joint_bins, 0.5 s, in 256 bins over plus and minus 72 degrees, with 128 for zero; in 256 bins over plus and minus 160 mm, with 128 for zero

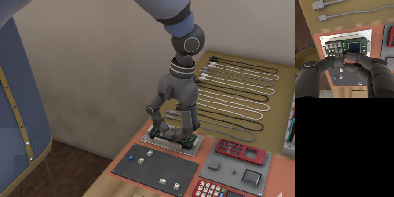R joints 131 -6 -112 110 -54 38 -137, 501 225 32, -11 -10 -99, 96 -27 -8, 0, tips 0 -12 159, 15 11 161, -15 9 159. Torso joints 484. Camera 709 -463 573, -31 80 -52, 93 37 1

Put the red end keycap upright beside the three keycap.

127 127 127 128 128 127 130 0 128 128 128 128 128 128 128 128 128 128
